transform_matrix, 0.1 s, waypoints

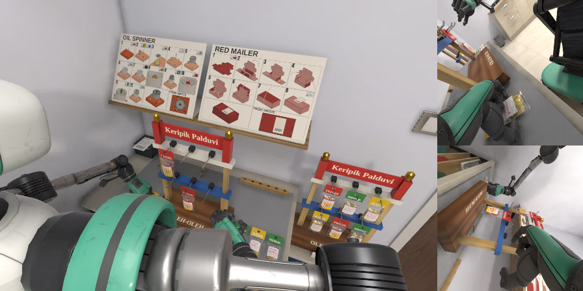R 338 -337 200, 95 -17 -25, 23 94 24, 40, tips 15 9 115, 15 85 117, 6 44 74, -10 40 66, -22 39 60. L 486 64 12, 0 0 -100, 39 92 0, 33, tips 15 -14 109, 15 -80 110, 6 -44 75, -10 -40 66, -22 -39 60. Base. Camera -141 -336 841, 80 8 -59, 12 -99 3
right matrix: -0.197 0.231 0.953 0.338 0.288 0.943 -0.169 -0.337 -0.937 0.241 -0.252 0.200; gripper: 0.040; thumb: 0.015 0.009 0.115; index: 0.015 0.085 0.117; middle: 0.006 0.044 0.074; ring: -0.010 0.040 0.066; little: -0.022 0.039 0.060
left matrix: -0.920 0.392 0.002 0.486 0.392 0.920 0.002 0.064 -0.001 0.003 -1.000 0.012; gripper: 0.033; thumb: 0.015 -0.014 0.109; index: 0.015 -0.080 0.110; middle: 0.006 -0.044 0.075; ring: -0.010 -0.040 0.066; little: -0.022 -0.039 0.060
base: 0.000 0.000 0.000

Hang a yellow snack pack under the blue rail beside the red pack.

right thumb: 0.015 0.009 0.116; little: -0.022 0.040 0.059
left matrix: -0.920 0.392 0.003 0.486 0.392 0.920 0.003 0.064 -0.002 0.004 -1.000 0.008; gripper: 0.027; thumb: 0.016 -0.017 0.106; index: 0.016 -0.075 0.108; middle: 0.006 -0.044 0.074
base: 0.000 -0.001 0.000
